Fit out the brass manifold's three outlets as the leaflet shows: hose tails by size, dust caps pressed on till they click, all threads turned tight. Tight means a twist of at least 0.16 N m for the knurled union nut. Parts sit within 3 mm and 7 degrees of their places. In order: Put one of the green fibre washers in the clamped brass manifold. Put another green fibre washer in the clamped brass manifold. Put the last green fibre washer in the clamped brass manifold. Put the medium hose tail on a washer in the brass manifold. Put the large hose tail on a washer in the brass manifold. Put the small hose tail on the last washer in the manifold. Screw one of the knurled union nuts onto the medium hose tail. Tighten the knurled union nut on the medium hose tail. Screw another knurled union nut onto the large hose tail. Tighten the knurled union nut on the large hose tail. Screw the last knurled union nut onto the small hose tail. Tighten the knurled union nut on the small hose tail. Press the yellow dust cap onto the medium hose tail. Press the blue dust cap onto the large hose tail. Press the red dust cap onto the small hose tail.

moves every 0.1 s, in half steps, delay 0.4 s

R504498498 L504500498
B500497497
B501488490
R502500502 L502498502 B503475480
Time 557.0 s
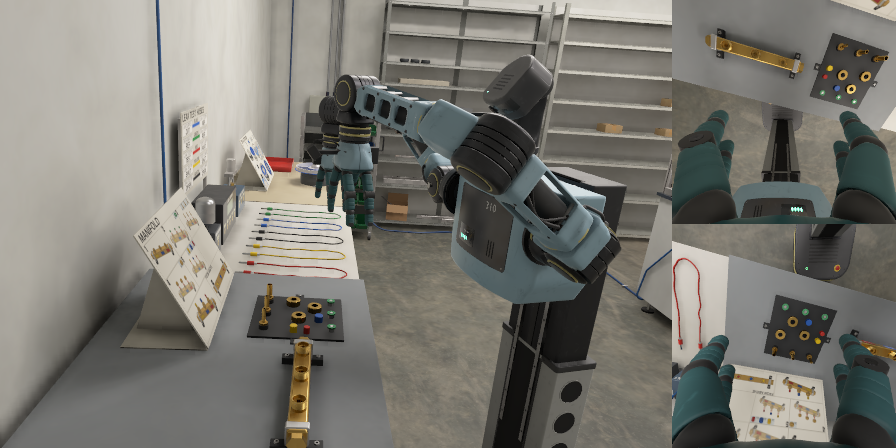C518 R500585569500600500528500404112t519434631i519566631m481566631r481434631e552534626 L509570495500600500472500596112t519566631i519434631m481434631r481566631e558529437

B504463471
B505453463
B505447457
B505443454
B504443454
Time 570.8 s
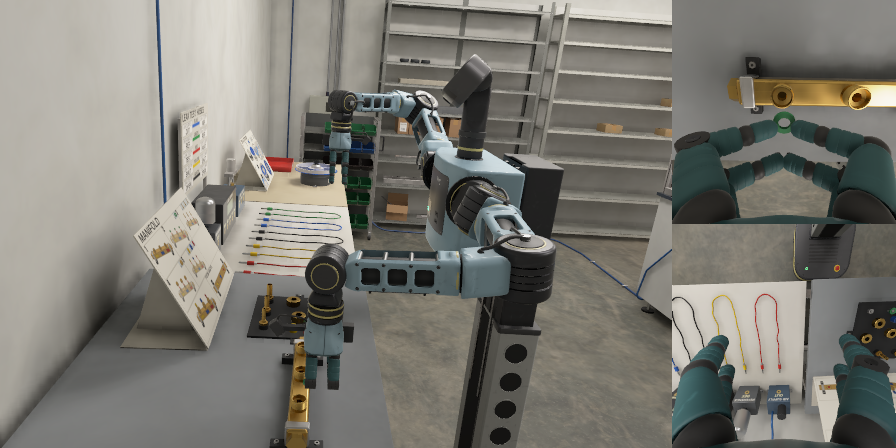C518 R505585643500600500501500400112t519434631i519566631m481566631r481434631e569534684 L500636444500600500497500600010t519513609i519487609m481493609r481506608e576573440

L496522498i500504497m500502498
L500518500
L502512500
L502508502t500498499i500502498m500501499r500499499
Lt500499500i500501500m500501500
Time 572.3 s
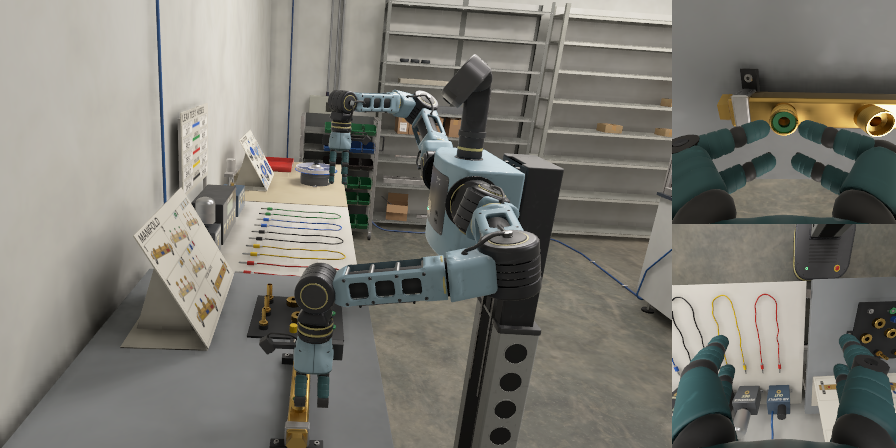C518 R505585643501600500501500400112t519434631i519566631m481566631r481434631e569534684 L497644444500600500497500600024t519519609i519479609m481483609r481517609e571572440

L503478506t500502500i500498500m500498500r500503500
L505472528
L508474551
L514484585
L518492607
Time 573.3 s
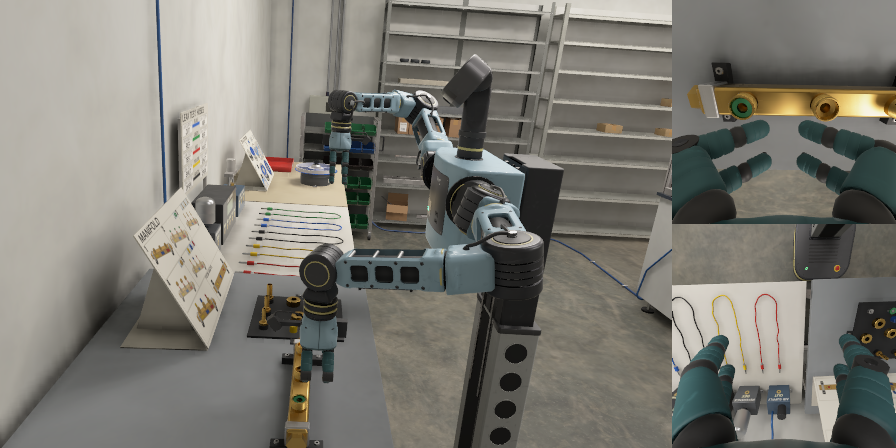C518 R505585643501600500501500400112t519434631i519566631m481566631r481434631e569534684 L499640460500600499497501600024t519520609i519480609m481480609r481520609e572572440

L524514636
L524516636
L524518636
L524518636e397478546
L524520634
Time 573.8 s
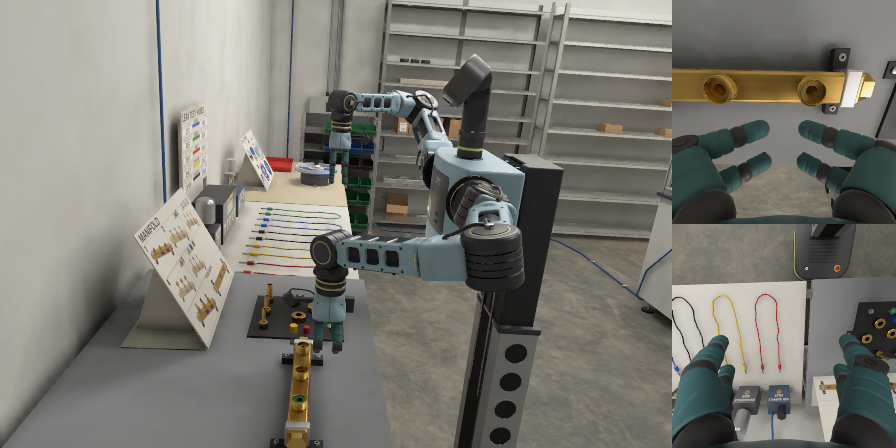C518 R505585643500600500501500400112t519434631i519566631m481566631r481434631e569534684 L503642488499600499497501600024t519520609i519480609m481480609r481520609e561569442

L523520630502502500500
L522520624
L521518608
L518516588
L514514565
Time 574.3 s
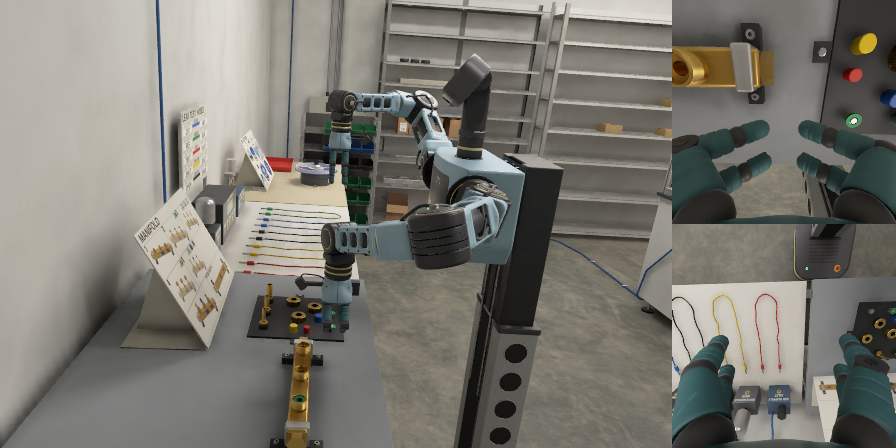C518 R505585643500600500501500400112t519434631i519566631m481566631r481434631e569534684 L507646515500600499497501600024t519520609i519480609m481480609r481520609e540565451

L509510543
L505506524
hold
L502500502502500500500
hold
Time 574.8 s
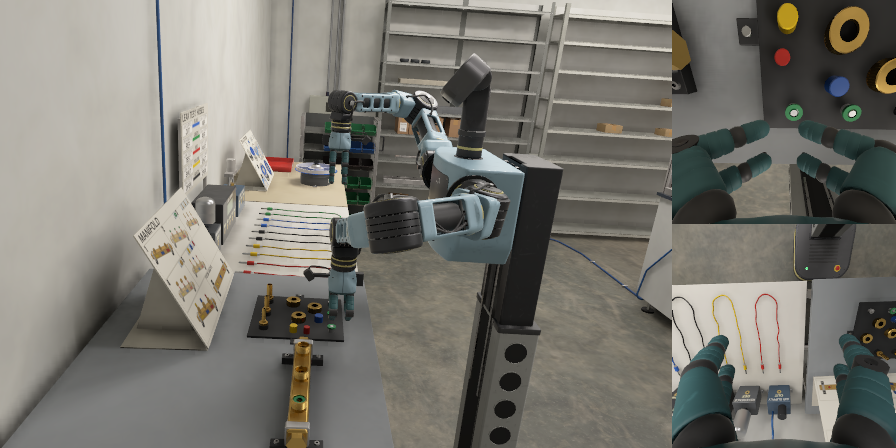C518 R505585644500600500501500400112t519434631i519566631m481566631r481434631e569534684 L510649533500600499498501600024t519520609i519480609m481480609r481520609e526566464

hold
hold
hold
hold
L502500498
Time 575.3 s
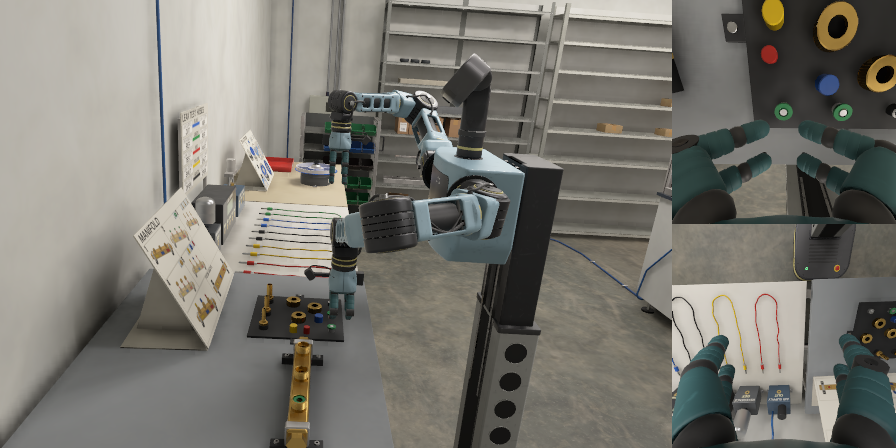C518 R505585644500600500501500400112t519434631i519566631m481566631r481434631e569534685 L510649534500600500498500600024t519520609i519480609m481480609r481520609e526567464

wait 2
L502508498
L502516498
L504528498e495508507
L504534498e493510509
L504532498
L502526498t500495500i500505500m500505500r500495500
L502520500
L502512500t500495500i500505500r500495500
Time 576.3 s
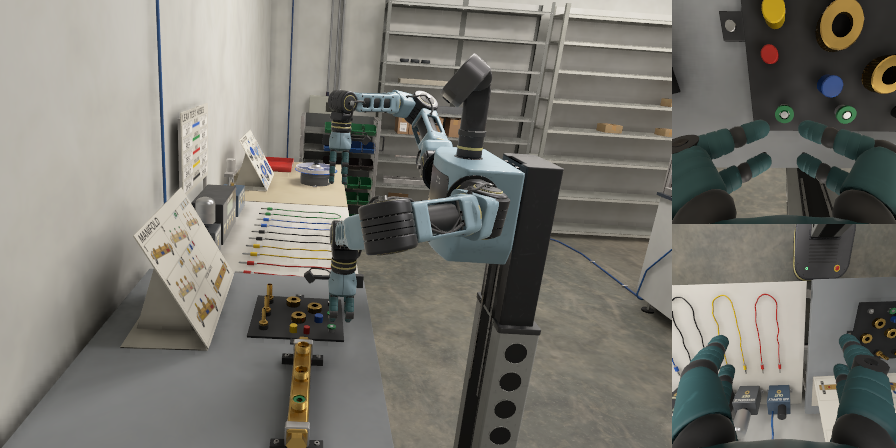C518 R505585644500600500501500400112t519434631i519566631m481566631r481434631e569535684 L510652534500600500498500600024t519520609i519480609m481480609r481520609e525568465

L502506500t500495500i500505500m500505500r500495500
Lt500495500i500505500m500505500r500495500
Lt500495500i500500501m500505500r500495500
Lt500499500i500499500m500505500r500495500
Lt500500499m500505500r500495500
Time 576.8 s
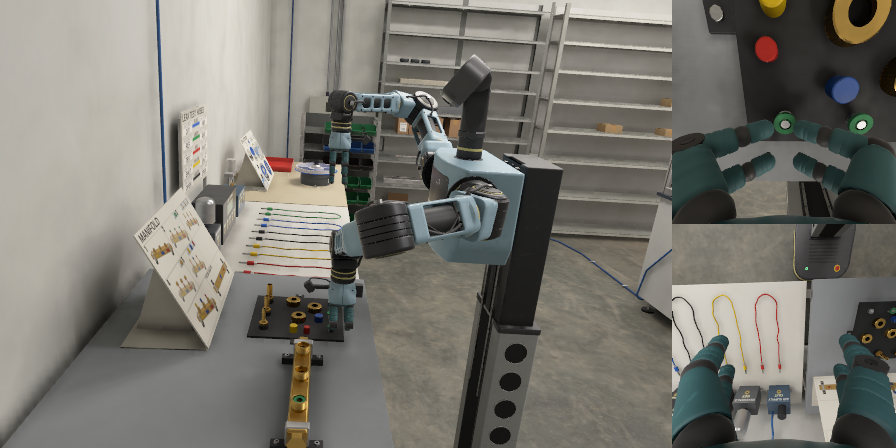C518 R505585644500600500501500400112t519434631i519566631m481566631r481434631e569535684 L510657534500600500498500600014t519514609i519485609m481485609r481515609e524570466

Lm500505500r500495500
Lm500504500r500495500
Lt500498499i500502499m500501499r500499499
Lt500497499i500504498m500502497r500498497
Lt500495497i500506496m500505495r500496495
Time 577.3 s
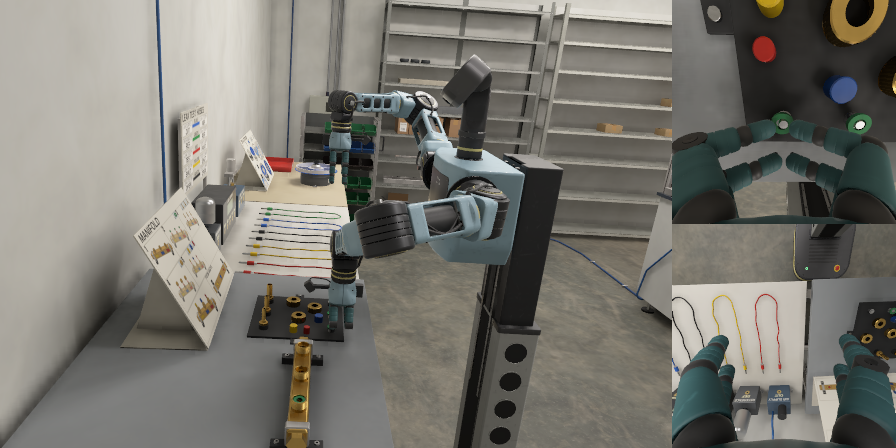C518 R505585644500600500501500400112t519434631i519566631m481566631r481434631e569535684 L510657534500600500498500600011t519512609i519485609m481492609r481508609e524570466

L502494498
L502484498m500504497
L501468488
L497454472
L494446446
L488444417
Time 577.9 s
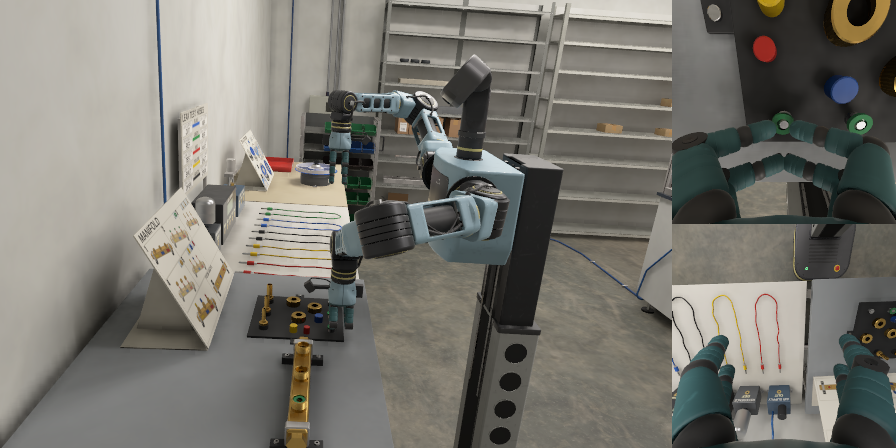C518 R505585644501600500501500400112t519434631i519566631m481566631r481434631e569535684 L510657534500600500498500600011t519512609i519485608m481494607r481506607e525570466

L486448393
L483452375
L483456367e609498431
L480460361
L480464361
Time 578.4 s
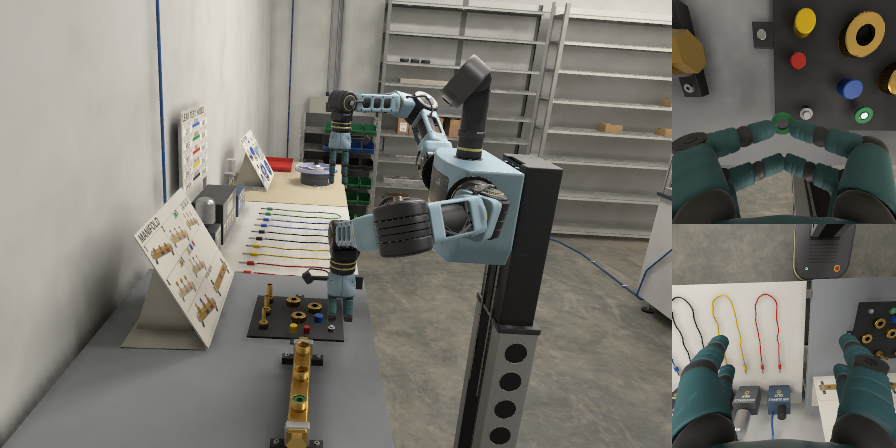C518 R505585644501600500501500400112t519434631i519566631m481566631r481434631e569535684 L508646522500600501498499600010t519512608i519485608m481494607r481506607e535565455

L480468359
L480472361
L480476365
L484482377
L486490395
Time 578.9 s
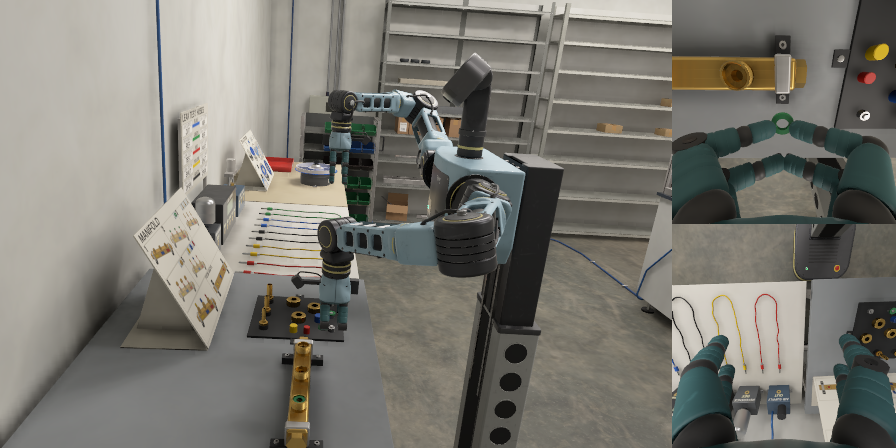C518 R505585643500600500501500400112t519434631i519566631m481566631r481434631e569534685 L504638495500600501498499600010t519512608i519485608m481494607r481506607e558567443

L488496417
L493502440
L496502462
hold
hold
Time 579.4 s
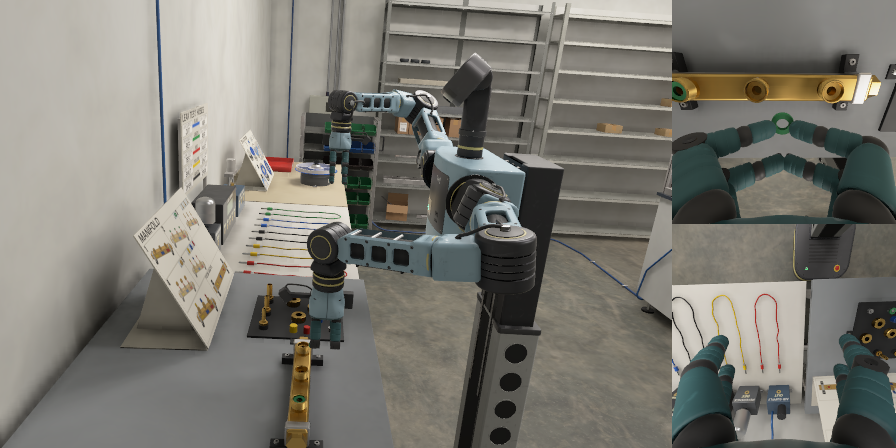C518 R505585643500600500501500400112t519434631i519566631m481566631r481434631e569534685 L501635471500600501498499600010t519512608i519485608m481494607r481506607e570570440

L502500500
hold
hold
hold
hold
L502498502
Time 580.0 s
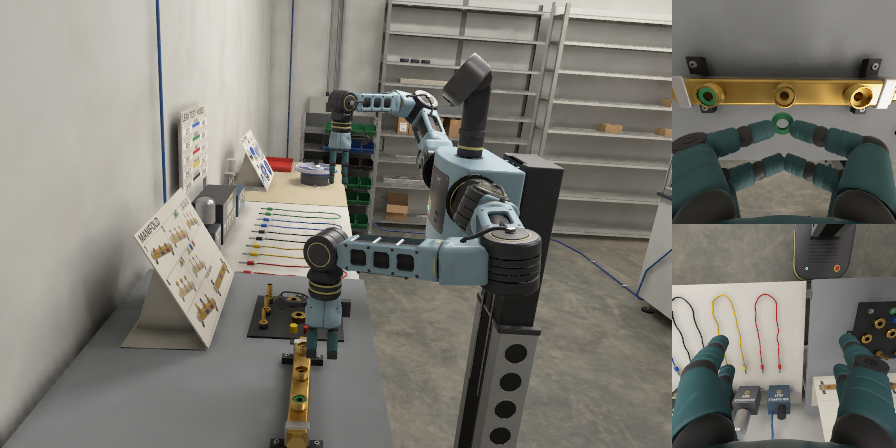C518 R505585643500600500501500400112t519434631i519566631m481566631r481434631e569534685 L500635466500600500498500600010t519512608i519485608m481494607r481506607e571570440

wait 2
L496504502
L490512501
L484520502
L480526502
L484528502
L488526501
L496522500
L500518500
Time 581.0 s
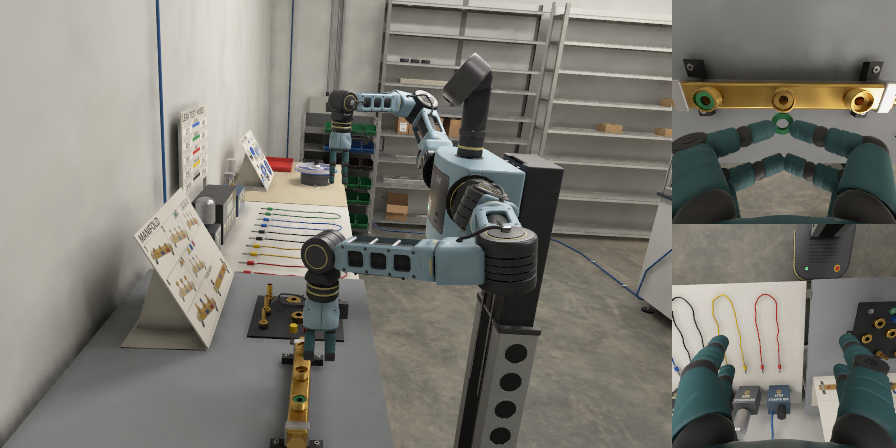C518 R505585643500600500501500400112t519434631i519566631m481566631r481434631e569534685 L498637467501600500498500600010t519512608i519485608m481494607r481506607e568570440

L502514500
L502510502t500497498i500505497m500503498r500497498
Lt500499499i500502499m500501499r500499499
Lt500501500i500499500m500499500r500501500
Lt500503500i500496500m500497500r500503500
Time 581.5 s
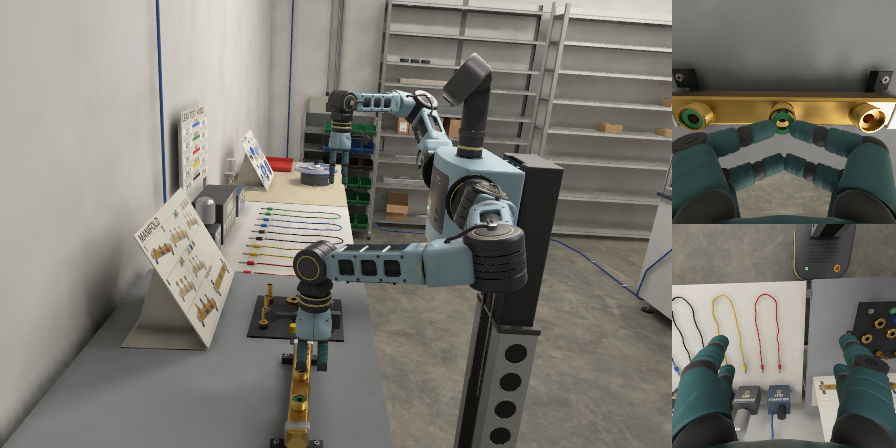C518 R505585643500600500501500400112t519434631i519566631m481566631r481434631e569534685 L496643467501600500498500600010t519512608i519485608m481494607r481506607e566570441

L502498500t500506500i500494500m500495500r500505500
Li500496500m500490500r500509500
Li500500501m500491501r500508501
Lr500506501
Lt500500501m500497501
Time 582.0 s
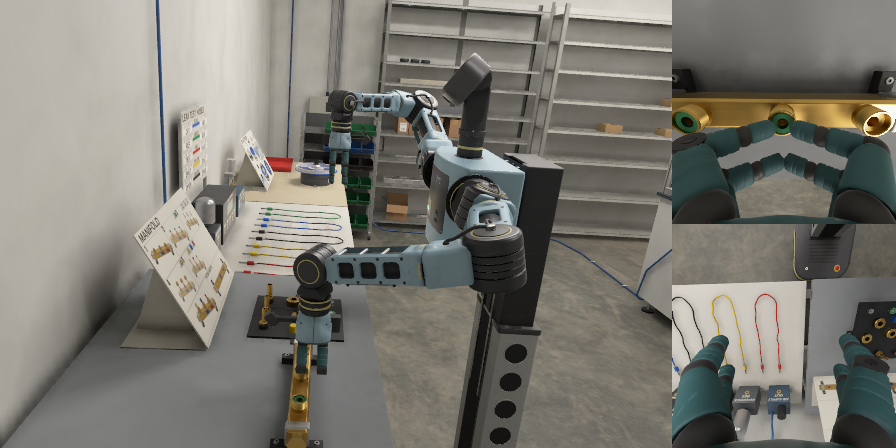C518 R505585643500600500501500400112t519434631i519566631m481566631r481434631e569534685 L496644467500600500498500600015t519514608i519483608m481492608r481508608e565570441

Lr500502501
hold
hold
L502488502
L503478508t500502500i500498500m500497500r500502500
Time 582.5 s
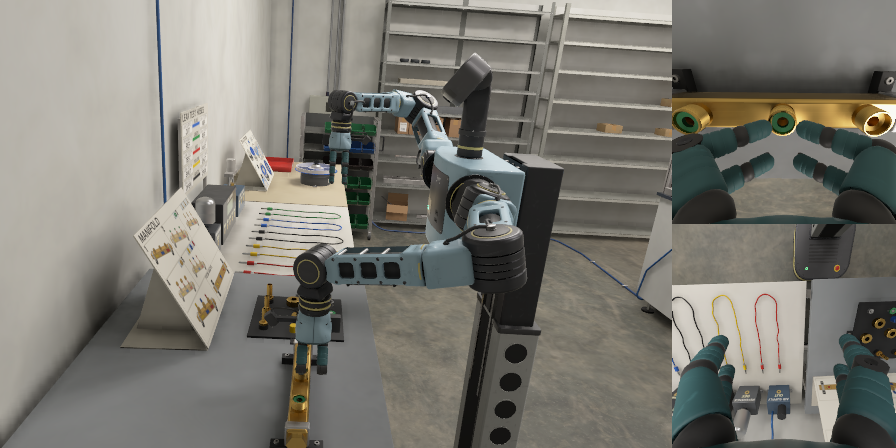C518 R505585643500600500501500400112t519434631i519566631m481566631r481434631e569534685 L496644467500600500498500600020t519518609i519482609m481483609r481518609e565570441

L507472529
L513476557m500498500r500502500
L517484591
Re498500498 L521494614e457484511
L523502632e442478517
L526508640
L527512642
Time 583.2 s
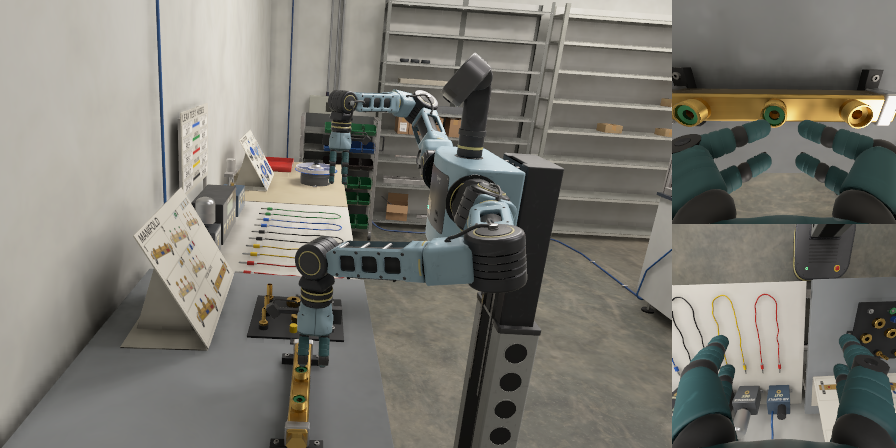C518 R505585643500600500501500400112t519434631i519566631m481566631r481434631e569534685 L497640472500600500498500600023t519520609i519480610m481480609r481520609e564569441

L529514644
L529516646
L529518646
L529520646e393490581
L527522644e394494595
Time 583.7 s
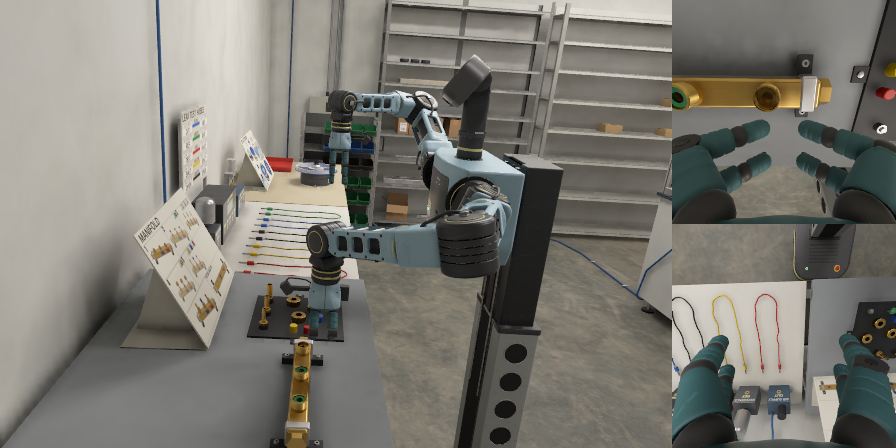C518 R505585643501600500501500400112t519434631i519566631m481566631r481434631e569535684 L501641499500600499498501600023t519520609i519480610m481480609r481520609e549565446

L526522640
L525522632
L523520614
L519518594
L514514569
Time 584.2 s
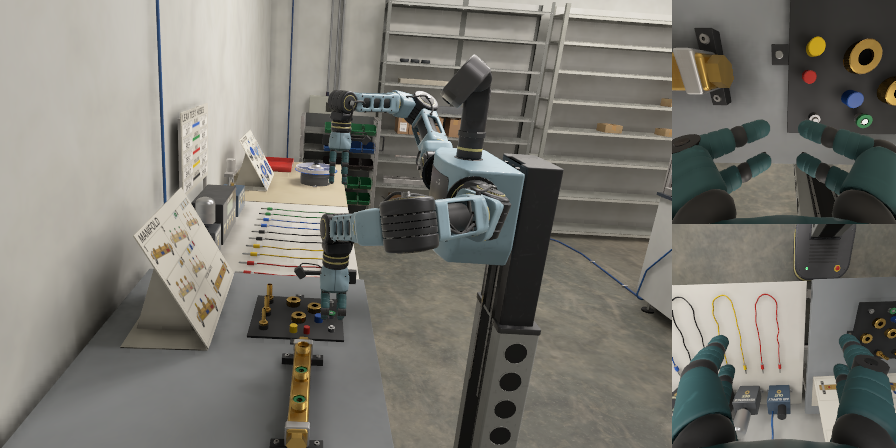C518 R505585643500600500501500400112t519434631i519566631m481566631r481434631e569535684 L506645528500600499498501600023t519520609i519480610m481480609r481520609e527563463

L510510547
hold
L503502510
hold
hold
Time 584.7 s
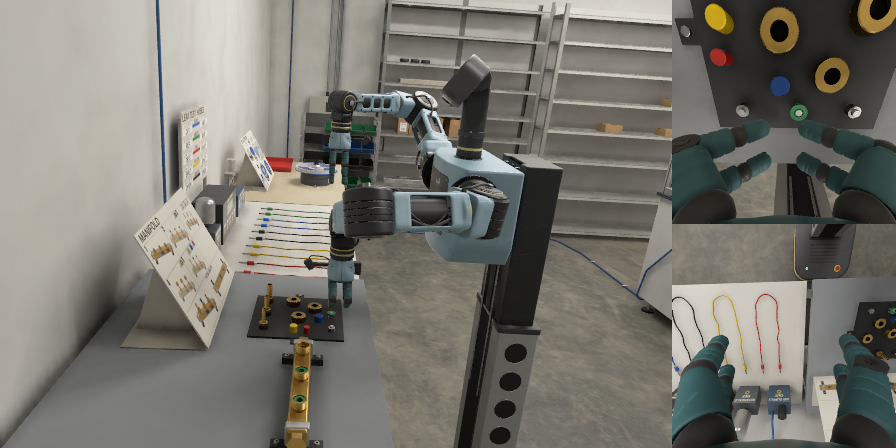C518 R505585644500600500501500400112t519434631i519566631m481566631r481434631e569535684 L510649549500600499498501600023t519520609i519480610m481480609r481520609e516566479

hold
hold
hold
L502500496
hold
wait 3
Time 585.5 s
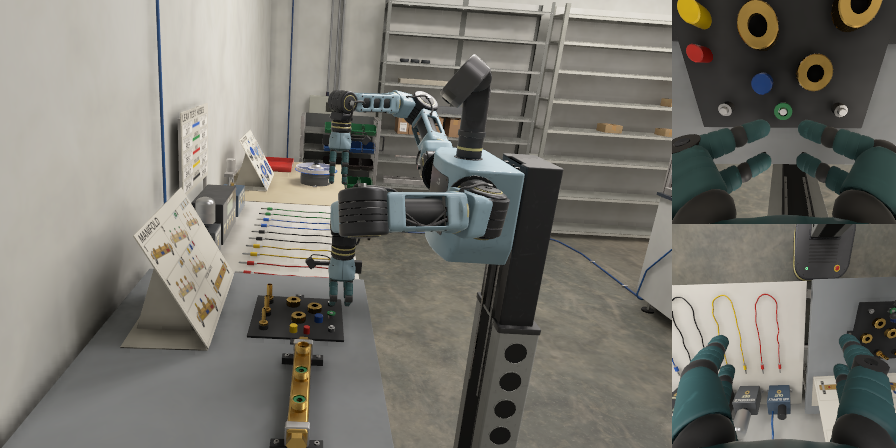C518 R505585644500600500501500400112t519434631i519566631m481566631r481434631e569535684 L510649552500600500498500600023t519520609i519480610m481480609r481520609e516567480

L502508498
L504518498
L504528498
L504534500
L502532498
L502528498t500495500i500505500m500505500r500495500
L502520498
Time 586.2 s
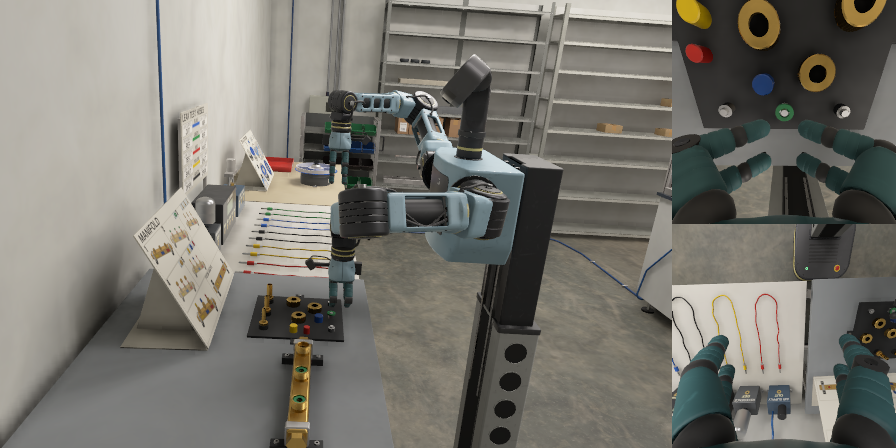C518 R505585644500600500501500400112t519434631i519566631m481566631r481434631e569535684 L510651551500600500498500600023t519520609i519480610m481480609r481520609e516568481

Lt500495500i500505500m500505500r500495500
L502506500t500495500i500505500m500505500r500495500
Li500505500m500505500r500495500
Lt500501500i500500499m500505500r500495500
Lm500505500r500495500
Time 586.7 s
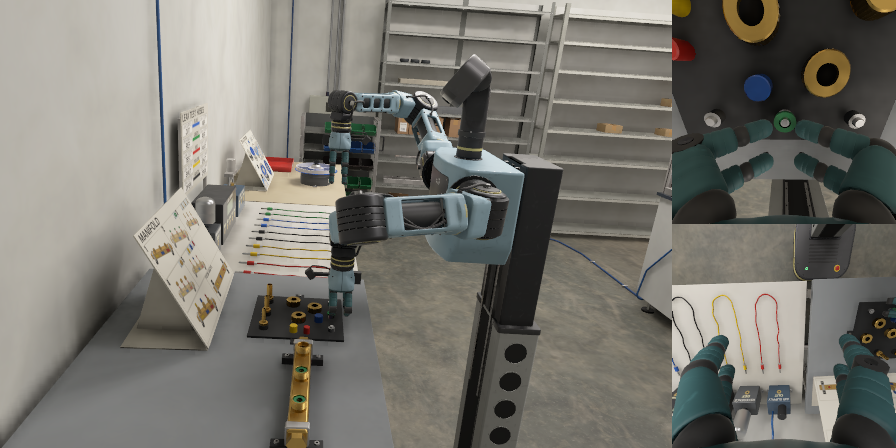C518 R505585644500600500501500400112t519434631i519566631m481566631r481434631e569535684 L510657551500600500498500600015t519516609i519484609m481484609r481516609e515571482

L502502498m500505500r500495500
Lm500505500r500495500
Lt500499500m500501500r500499500
Lt500498499i500502499m500501498r500499498
Lt500497498i500504498m500502497r500497497
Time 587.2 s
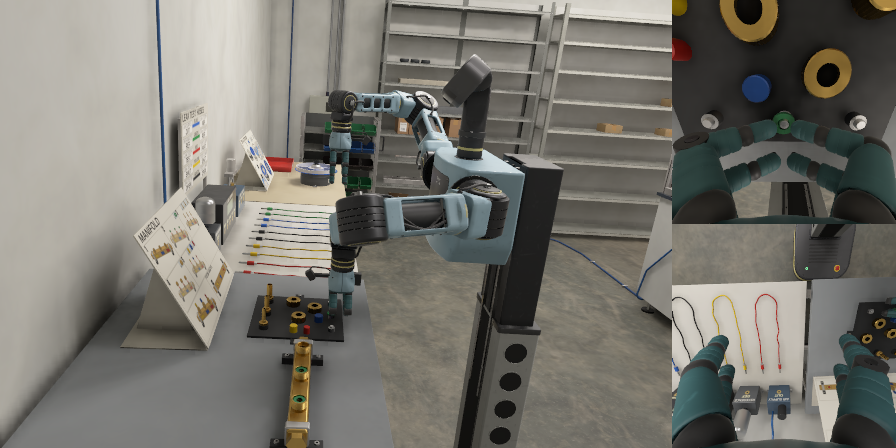C518 R505585644500600500501500400112t519434631i519566631m481566631r481434631e569535684 L510657552500600500498500600012t519514609i519486608m481491609r481509609e515571482

Lr500497497
L502494498t500497499i500504498m500503498r500497498
L502484498i500505498m500504498r500496498e500484502
L501470492t500497498i500506497r500496497e503476494
L499456478t500496498e512472479
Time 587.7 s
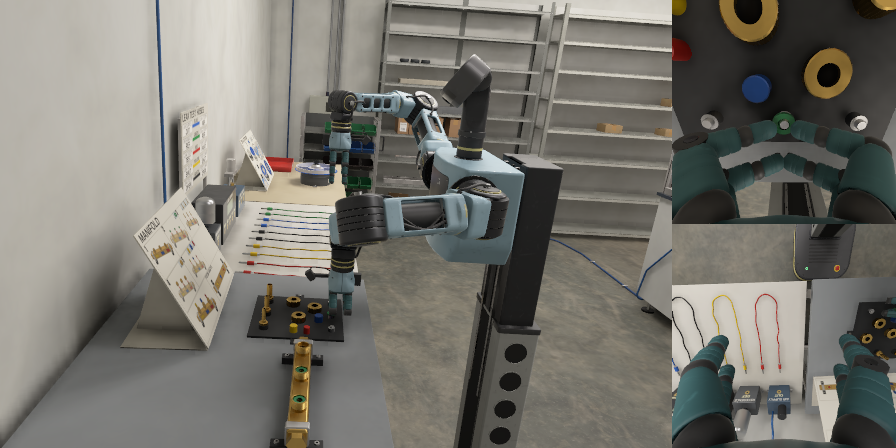C518 R505585644500600500501500400112t519434631i519566631m481566631r481434631e569535684 L510657551500600500498500600011t519513608i519486608m481493608r481506608e515571482

L494446452e526468449
L489444425
L484444399t500496497i500507496m500505497r500495497
L482450381
L481454373
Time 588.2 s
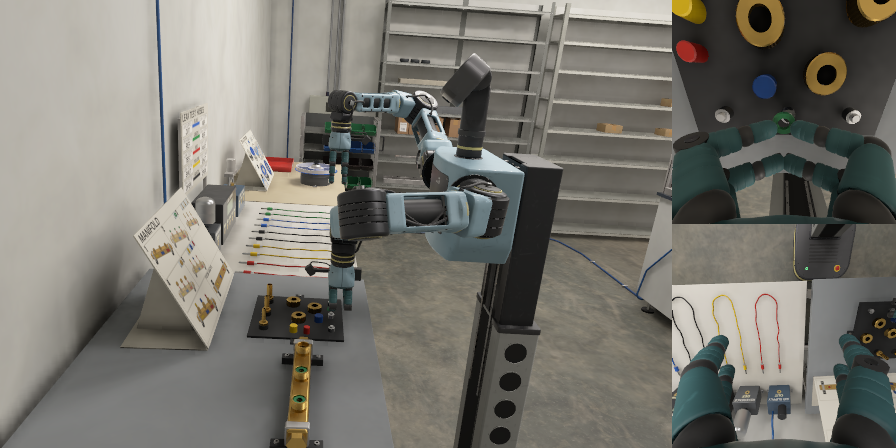C518 R505585644501600500501500400112t519434631i519566631m481566631r481434631e569535685 L510651549500600500498500600010t519513609i519486609m481494608r481506608e517567478

L481458369
L479462370
L479466368
L479472370
L479476372
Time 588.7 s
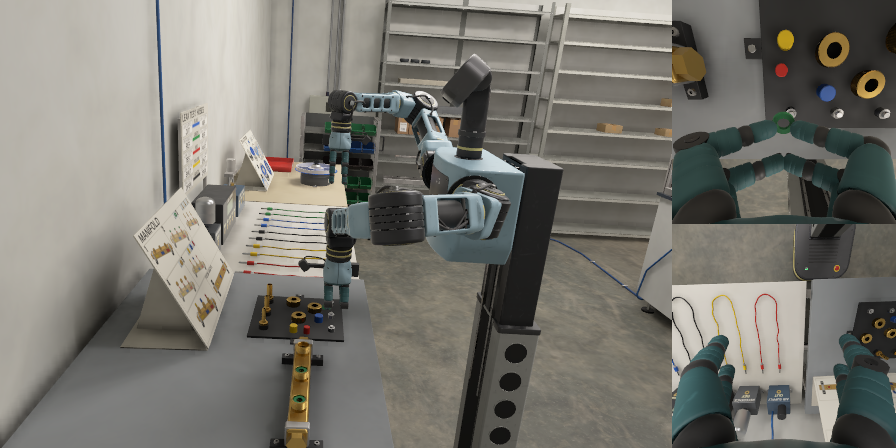C518 R505585643500600500501500400112t519434631i519566631m481566631r481434631e569535685 L506641526500600501498499600010t519513608i519486609m481494608r481506608e533562458

L484484383
L486490399
L489496423
L492502445
L496504466
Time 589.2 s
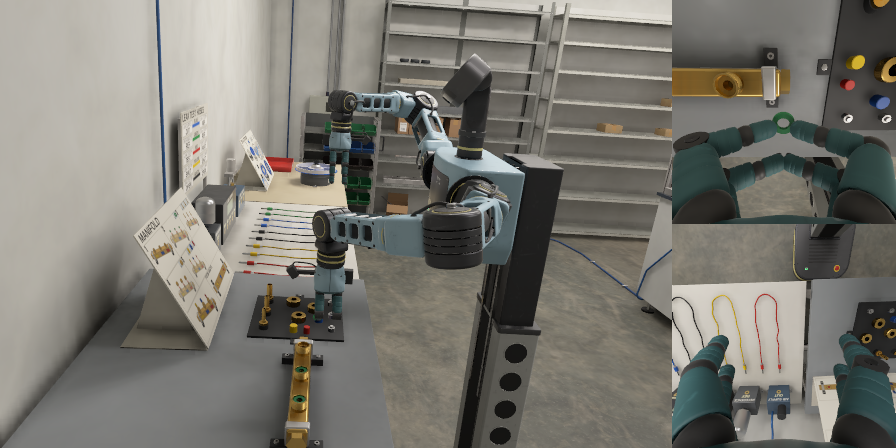C518 R505585643500600500501500400112t519434631i519566631m481566631r481434631e569535685 L501635500500600501498499600010t519513608i519486609m481494608r481506608e553565445

hold
L501500494
hold
hold
hold
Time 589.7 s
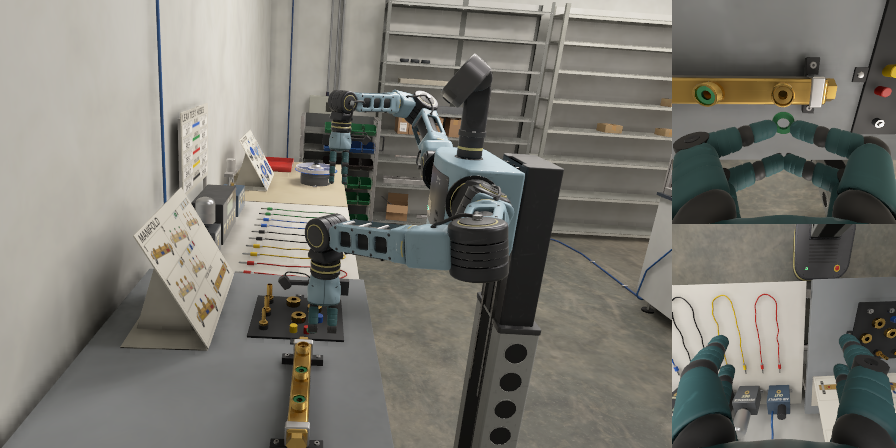C518 R505585643500600500501500400112t519434631i519566631m481566631r481434631e569535684 L499635488500600500498500600010t519513608i519486609m481494608r481506608e559567442

hold
L502498502
hold
Lt500496499i500508495
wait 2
L496504500
L490512501
L484520502e477492509
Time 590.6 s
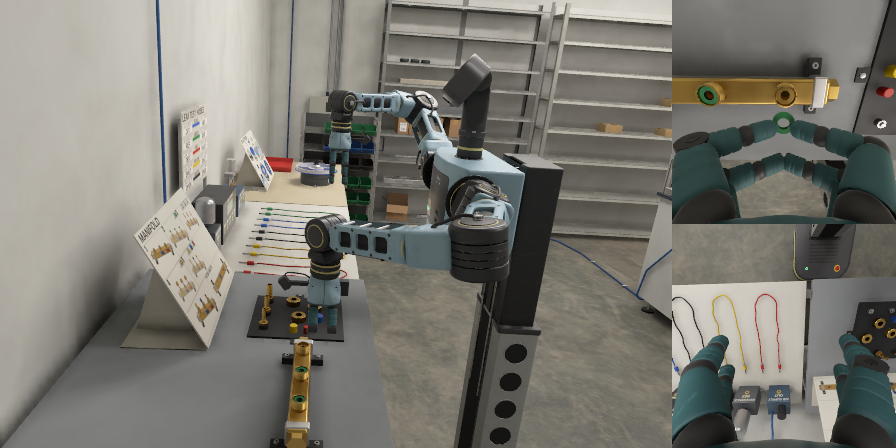C518 R505585643500600500501500400112t519434631i519566631m481566631r481434631e569535684 L499635488500600500498500600010t519513610i519487609m481494608r481506608e559567442

L480526502e475492509
L484528502e477494509
L488528501
L496524500t500495496i500507495
L500520500
